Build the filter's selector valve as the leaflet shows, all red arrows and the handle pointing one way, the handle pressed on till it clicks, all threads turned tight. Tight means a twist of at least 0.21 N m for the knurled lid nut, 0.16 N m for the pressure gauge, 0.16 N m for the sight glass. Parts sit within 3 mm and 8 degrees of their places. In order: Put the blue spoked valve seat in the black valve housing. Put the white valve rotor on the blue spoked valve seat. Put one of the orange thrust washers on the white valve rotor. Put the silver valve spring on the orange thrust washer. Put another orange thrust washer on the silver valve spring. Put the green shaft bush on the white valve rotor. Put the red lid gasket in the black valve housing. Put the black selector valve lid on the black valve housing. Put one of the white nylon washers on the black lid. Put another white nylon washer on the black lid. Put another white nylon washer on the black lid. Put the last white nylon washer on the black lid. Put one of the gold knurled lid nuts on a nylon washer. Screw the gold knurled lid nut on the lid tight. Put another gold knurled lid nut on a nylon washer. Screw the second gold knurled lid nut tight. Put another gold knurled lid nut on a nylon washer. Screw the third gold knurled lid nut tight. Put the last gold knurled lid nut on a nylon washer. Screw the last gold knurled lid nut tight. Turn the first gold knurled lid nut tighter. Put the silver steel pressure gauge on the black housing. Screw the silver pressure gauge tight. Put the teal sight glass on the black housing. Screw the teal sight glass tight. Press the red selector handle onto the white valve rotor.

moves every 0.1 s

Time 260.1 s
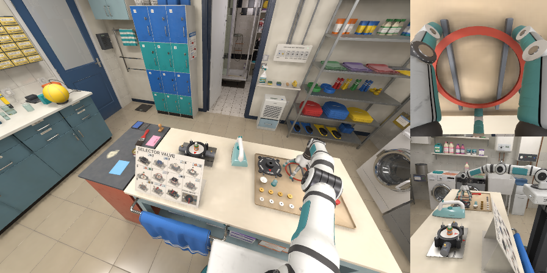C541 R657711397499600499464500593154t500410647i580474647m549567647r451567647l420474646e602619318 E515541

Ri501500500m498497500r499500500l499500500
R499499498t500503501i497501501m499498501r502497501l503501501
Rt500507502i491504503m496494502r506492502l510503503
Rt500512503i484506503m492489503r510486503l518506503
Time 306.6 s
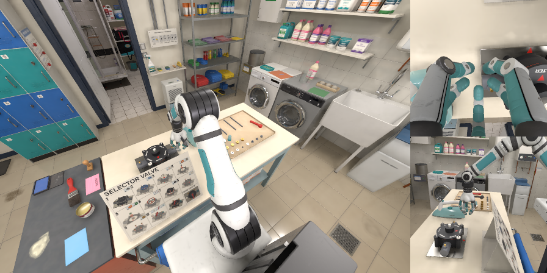C545 R456680407500600498408500539031t500476646i523493646m514519646r486519646l477493647e495557335 E467544

R554501517
R555502515501501499500
R555502512
R556503510500501500500
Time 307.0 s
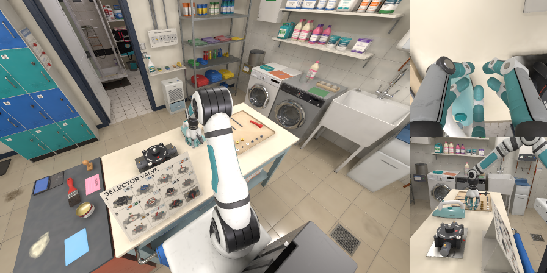C545 R482681415500600499409500541031t500476646i523493646m514519646r486519646l477493647e504557338 E467544

R556503508500502500500
R556503506
R556503504
R556504502500501499500
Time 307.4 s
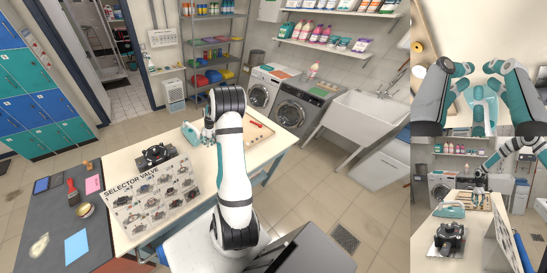C545 R505683419499600499409500542031t500476646i523493646m514519646r486519646l477493647e514557340 E467544

R556506500
R556508500500501499500
R555510500500502500500
R553514501
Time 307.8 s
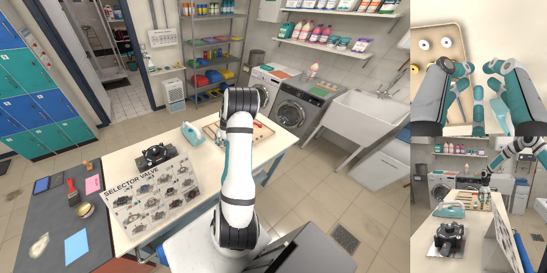C545 R529687419499600498410500544031t500476646i523493646m514519646r486519646l477493647e525559342 E467544

R548520501501501499500
R541528500
R528530499
R513527499
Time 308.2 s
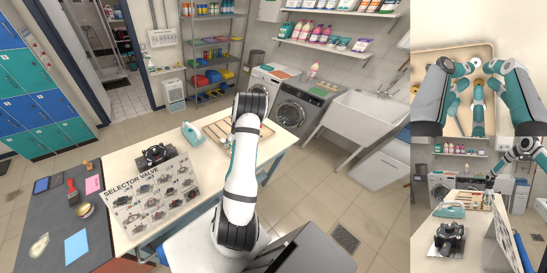C545 R546698420499600499411500545031t500476646i523493646m514519646r486519646l477493647e533566347 E467544

R504518498
R500507498
hold
hold
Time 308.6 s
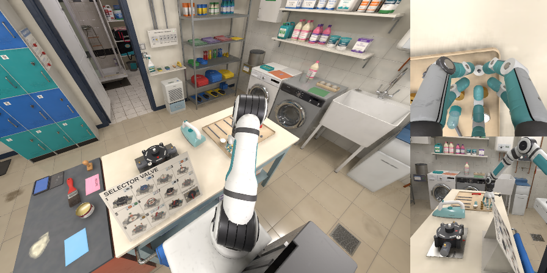C545 R548703420500600499411500545031t500476646i523493646m514519646r486519646l477493647e534569349 E467544

hold
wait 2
R498499499
hold
hold
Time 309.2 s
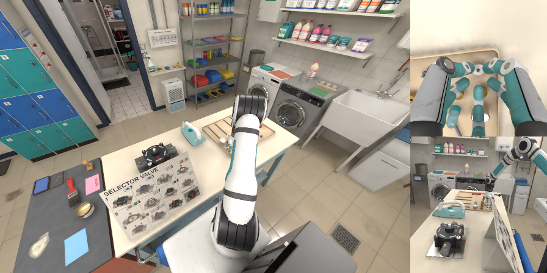C545 R547703420500600499411500545031t500476646i523493646m514519646r486519646l477493647e533569349 E467544

hold
R499505499
R499512499
R499516499
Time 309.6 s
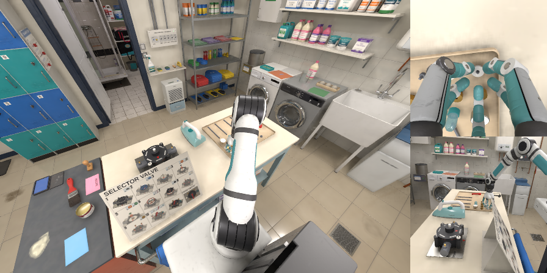C545 R547705420500600499411500545031t500476646i523493646m514519646r486519646l477493647e534570351 E467544

R500516499
R500510499
hold
Rm501501500
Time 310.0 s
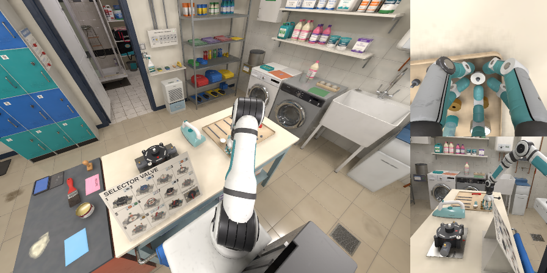C545 R547710420500600499411500545031t500476646i523493646m513519646r486519646l477493647e534573352 E467544

hold
Rt500501500i499500500m500499500r501499500l502500500
Rt500504500i496501500m499497501r503497500l505501500
hold
Rt500504500i496501500m498496500r503496500l505502500
Rt500504500i495501500m497495500r503496500l505502500
